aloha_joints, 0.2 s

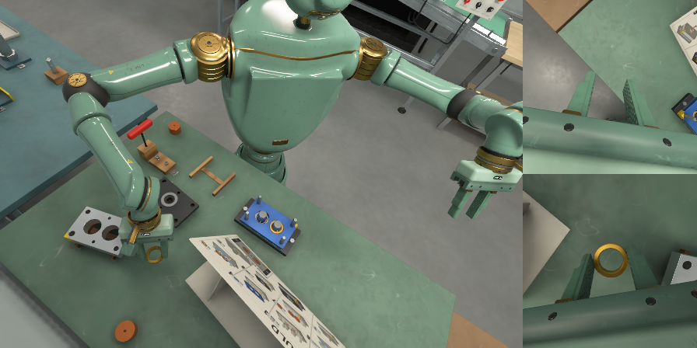R joints 81 75 -83 105 -131 79 13, 502 -425 90, 33 -3 -94, -5 -100 1, 43. L joints 95 50 -59 95 -145 118 -9, 581 288 312, 46 -8 -89, -17 -98 0, 37. Torso joints 323. Base. Camera 729 -293 798, -51 22 -83, 19 97 14
[1.651, 0.865, -1.024, 1.665, -2.528, 2.061, -0.160, 0.34, 1.412, 1.316, -1.440, 1.836, -2.283, 1.384, 0.235, 0.39, 0.323, 0.000, 0.000, 0.000]

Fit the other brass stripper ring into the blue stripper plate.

[1.651, 0.866, -1.024, 1.666, -2.529, 2.061, -0.159, 0.34, 1.418, 1.421, -1.422, 2.043, -2.254, 1.406, 0.183, 0.30, 0.323, 0.000, 0.000, 0.000]
